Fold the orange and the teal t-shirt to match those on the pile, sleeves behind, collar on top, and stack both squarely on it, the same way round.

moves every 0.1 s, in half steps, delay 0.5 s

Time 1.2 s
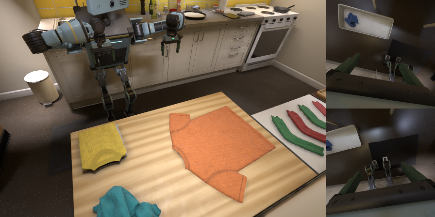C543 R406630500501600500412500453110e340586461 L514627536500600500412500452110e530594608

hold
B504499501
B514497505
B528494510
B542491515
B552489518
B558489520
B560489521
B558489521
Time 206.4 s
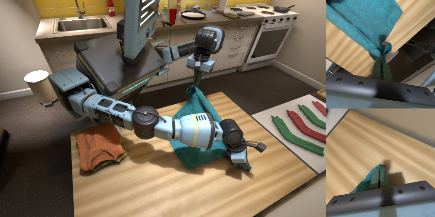C543 R591660338554582480466500406002e485614355 L541614422500600500417500556004e570587488

R495502497 L491548511500504500500
R495500497 L488548510500504500500
R495500497 L486550509500506500500e502518508
R495502497 L485552507500506500500e502516508
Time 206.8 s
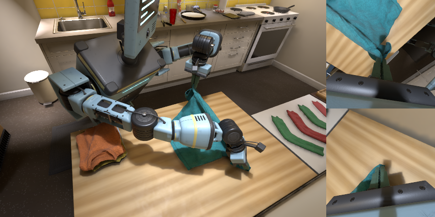C543 R591660337554582480466500406002e484614353 L540621424500600500418500557004e570590490

R496502499 L485552507500504500500
R496502499 L485554505501504502500
R497500497 L484552503500506500500
R495502497 L484550503500506500500
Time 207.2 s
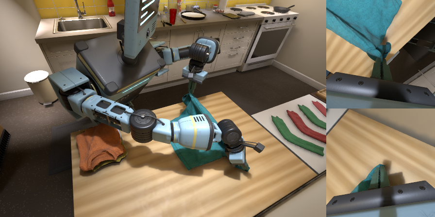C543 R590660337554582480466500406002e483614351 L538631426500600500420500560004e571595492

R496502499 L485546500
R496502499 L487544500500504500500
L489542499500504500500
R497500499 L490538501500504500500
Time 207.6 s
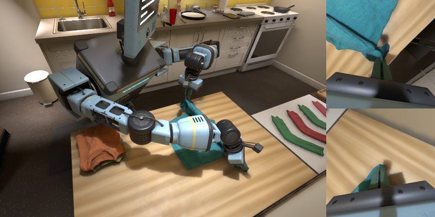C543 R589660337554582480466500406002e482614348 L535643427500600500422500562004e572600493

R497500499 L492530501500504500500
R497500497 L491524499e503506497
L496514499501502502500
hold
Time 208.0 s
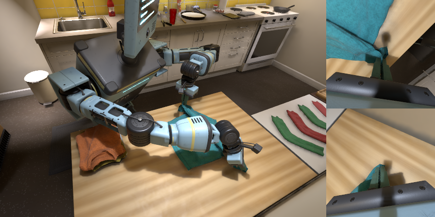C543 R588661337554582480466500406002e481614347 L532653427500600500424500565004e573605492

hold
hold
hold
R500504500500500500512 L498504501500500500510
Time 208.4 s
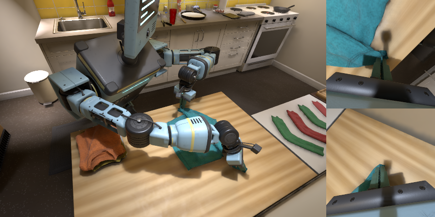C543 R587661336554582480466500406002e480614345 L530659427500600500425500567004e573608491

R502504499500500500524 L496508501500500500522
L497506503
R500498500500500500509 L499500503500500500509
R500494500 L499494503
R500492500 L499490503
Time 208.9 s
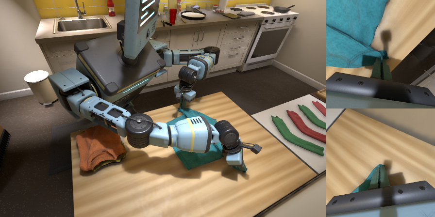C543 R587661336554582480466500406002e480614345 L530659427500600500426500567004e573608491

hold
hold
L500500500
hold
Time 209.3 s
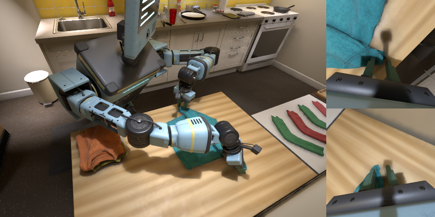C543 R587661336554582480466500406030e480614345 L530660427500600500426500567030e573609491

R500498500500500500503 L500498500500500500503
R494488502501502502500 L499486498500496500500
R490476503501504504500 L499474498500494500500
R487466504504504505500 L499466496500490500500
R482464504504506507500 L499464496500488500500
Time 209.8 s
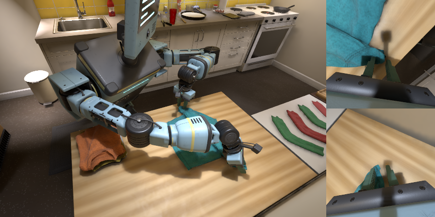C543 R587660336554582480466500406030e480614345 L530659428500600500426500567030e573608491

R478466503503508510500 L496464495500486500500
R475470506504508511500 L495466491500484500500
R470474505506510511500 L494472489500482500500
R465476503506512511500 L491478486502478499500
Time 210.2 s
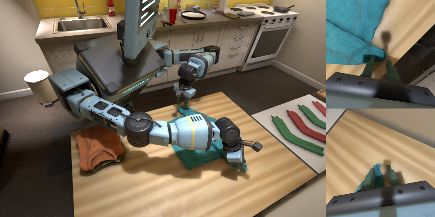C543 R586657337552583480464500407033e480612345 L530655427500600500424500565033e573607491

R461478502506514511500 L490480480502474499500
R456480506506516513500 L486482475500472500500e495476466
R451480503507518515500 L482484470500470500500e497476463
R449482504509520514500 L479484467500466500500e495476458
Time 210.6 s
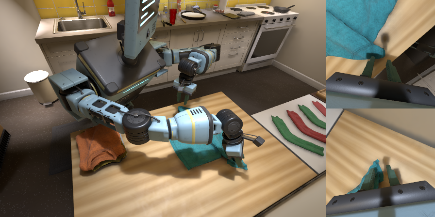C543 R581650338545587480459500409033e479607344 L529647426500600500417500556033e573602489

R446488500509520514500 L478488463500466500500
R446486500508520512500 L477488461500466500500
R444490503510520512500 L475492462500466500500
R444494503510520512500 L476494464500466500500
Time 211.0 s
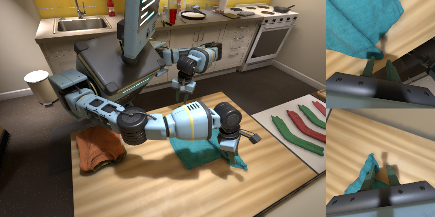C543 R572645338535591479449500414033e477603341 L526643421500600500408500538033e572598483

R446498502511518513500 L478498465500468500500
R449500504512518511500 L479502467498468501500
R451504505512518511500 L480504469499470503500
R451506505512518511500 L480504469500472506500
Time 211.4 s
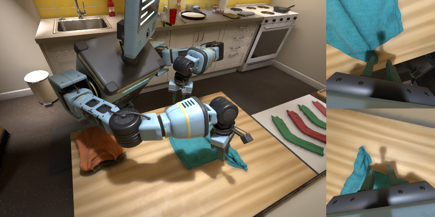C543 R561642339523595480436500423033e473600336 L521640413500600500401500514033e571594473

R453506504509518510500 L478506471498474507500
R455508504509516508500 L481508473498476507500e493500479
R457508503511514507500 L481510473498476507500e495496483
R459508503511514507500 L481510474497478509500
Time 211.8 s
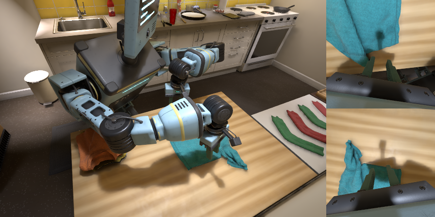C543 R549641339514598486426500433033e468599330 L516640406499600500401499489033e569591464

R463508503508514506500 L482510476496480508500
R468512504508512506500 L483512480496482508500
R471510503508510504500 L486510481498486507500
R475510502506508505500 L489508485497488505500
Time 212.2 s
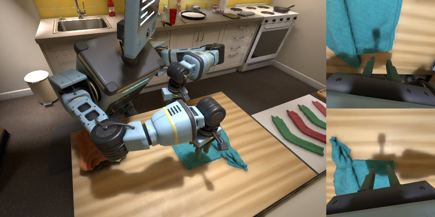C543 R539643340506599492418500442033e463600325 L512642400495600499405494471033e567591458

R486506502 L493506492499492503500
hold
hold
hold
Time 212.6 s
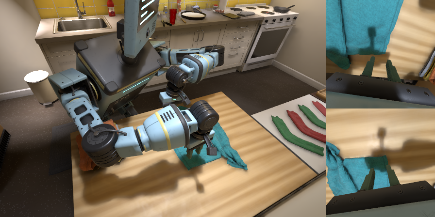C543 R532645341501600498413500451033e458602321 L508644395489599495410488457033e566592455

R500510500 L502510499499500498500
R502522499 L503520497501500496500
R504532499 L503530497505500494500
R504536499 L505536494504500492500
R504540499 L505540494504500492500
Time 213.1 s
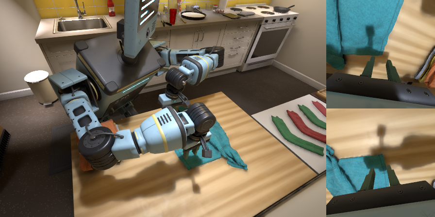C543 R529646341500600500412500453033e456603319 L507645393488599494413486453033e566593453

R504542499 L505542496504500492500
R504542499 L503542497504500492500
R504538499 L503538497504500492500
R502532499 L503532497504500492500e493500483
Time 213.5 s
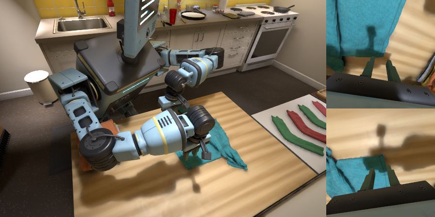C543 R530650341500600500412500453033e456605319 L508649393490599495412489453033e566594452

R502524499 L503524497e491500486
R500514500 L501514497501500497497
R500504500500500500497
R500506500500500500496
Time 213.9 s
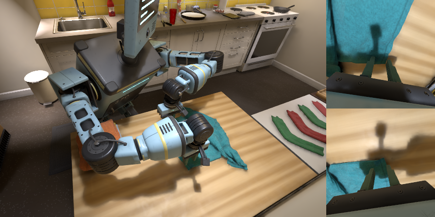C543 R530658341500600500412500453033e456610319 L509658392496600498412495453033e565598448

hold
R500504500502500499503
hold
hold
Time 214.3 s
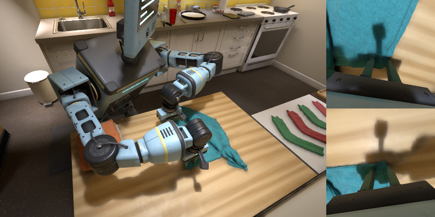C543 R531663341500600500412500453033e456612319 L509662391500600500412500453033e563598445

L500508500501500502503
hold
R499504498501500502493 L500508500499502503495
R502504499 L503508501
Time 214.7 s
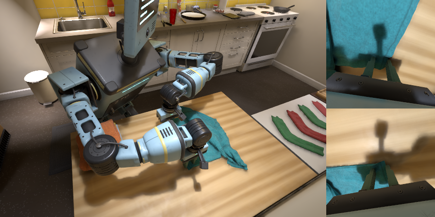C543 R531663341500600500412500453030e456613319 L509662391501600500412501453030e563598445

R504504501500500500490 L503508501501500502491
R504504501 L503508501
R504504501500500500496 L503508501501500502497
R505504503 L505508503
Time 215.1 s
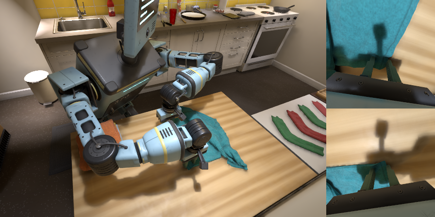C543 R531664341501600500412501453032e456613319 L509662391501600500412501453033e563598445

R505504503501500502496 L505508503501500502495
R505504503 L505508503
R505504503500500500494 L505508503501500502494
R505504503500500500494 L505508503500500500494
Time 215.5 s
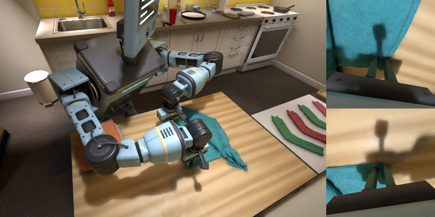C543 R531664341501600500412501453020e457613319 L510662391501600500412501453019e563598445

R505504503 L505508503
R505504503 L506508505
R507504502 L508508504
R504504501
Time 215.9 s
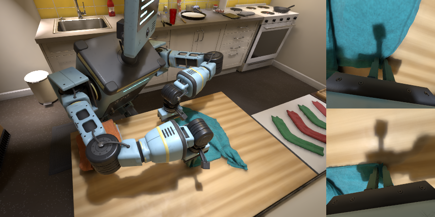C543 R532664342500600500412500453013e458613320 L510662392500600500412500453012e564598446

hold
hold
hold
R499496498498500501500 L498500501499500504500
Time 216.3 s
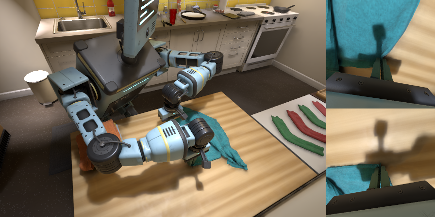C543 R533663342500600500412500453005e458613321 L511662392501600500412500453005e564598447

R495488497497500503500 L496492499
R492482494497500505500 L491484497498500507500
R489480493497500505500 L486480494496500508500
R485482492497500505500 L481482491495500510500
R482486491496500508500 L475486489495500510500
R479488488496500508500 L471490488495500510500
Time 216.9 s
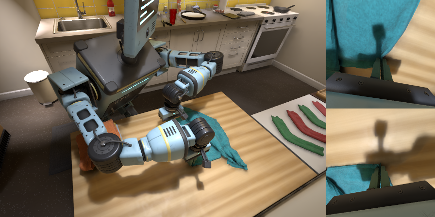C543 R533663342500600500412500453004e459612321 L511662392500600499412499453004e565598448

R474490485496500508500 L467492487495500510500
R469494482497500509500 L464494484495500512500
R469496482495500510500 L461494483493500513500
R471498480495500510500 L463498482493500511500
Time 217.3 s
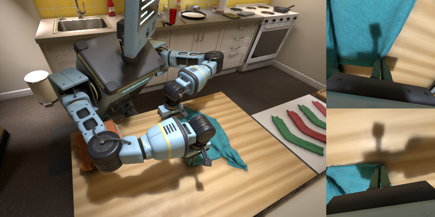C543 R531659341496600498412496453004e459610321 L508658391494600497412493453004e565598448

R471500482496500508500e484482490 L464500484493500511500e493506485
R470502484496500508500e487474492 L464502484493500513500
R470502484496500508500e489480493 L466502486493500513500
R472504486497500509500e487490493 L468504485495500512500
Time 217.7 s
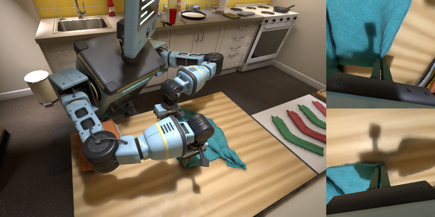C543 R526657338490599495412489453004e456608319 L502656388486599493413485454004e564599446

R476506484496500508500e492488496 L470506486495500510500
R477508488496500508500e488486495 L473508488495500510500
R478508490495500506500e488486495 L475506489494500508500
R482508491497500505500 L480506490496500508500
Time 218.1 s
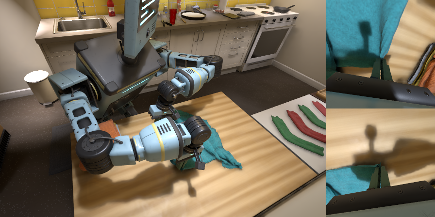C543 R519657334484598491413482454004e453605317 L494656385478597488414475455004e563602443

R487506492499500504500 L483506493497500505500
R492506494 L491506497
hold
L500500500
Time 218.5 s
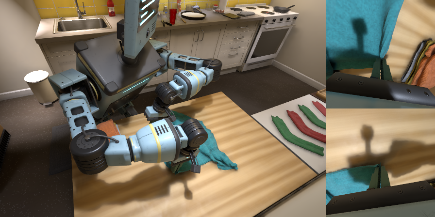C543 R514658331478597489415476454004e451602316 L487657382471594485417467456004e562605440

hold
hold
hold
hold
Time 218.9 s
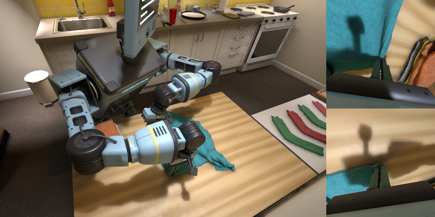C543 R511660329476596487415473454004e449602315 L484659380467593483418463456004e561607439

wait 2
L496504499501500502510
L491506499500500500520
L489506497500500500500
L488502495500500500507
L488498495
L491494497
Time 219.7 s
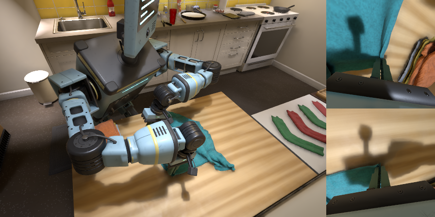C543 R511660329476596487415473454004e449602315 L484659380467593483418463456004e561607439

L495496497
hold
L500500500
hold
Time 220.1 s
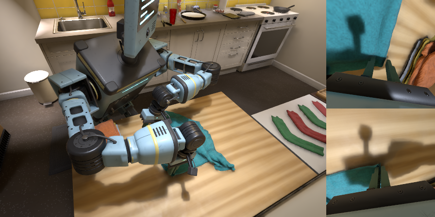C543 R511660329476596487415473454004e449602315 L482660379467593483418463456031e560607437

L500496500
L505478503499498498500
L509456503501496497500
L514450506503494495500
L521454508505492494500
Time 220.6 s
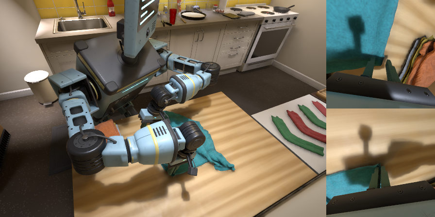C543 R511660329476596487415473454004e449602315 L480659379467593483418463456031e559607436

L536462514506492492500
L548470518505490490500e513466529
L562476524507486489500e518466543
L574478529508484487500
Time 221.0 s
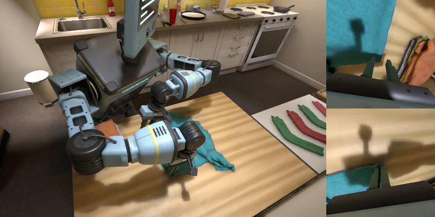C543 R511660329476596487415473454004e449602315 L482653379469593482418464455031e559604436

L586482532510484486500
L589488535510482486500
R500500500 L588492533511482488500
L583498530511482488500
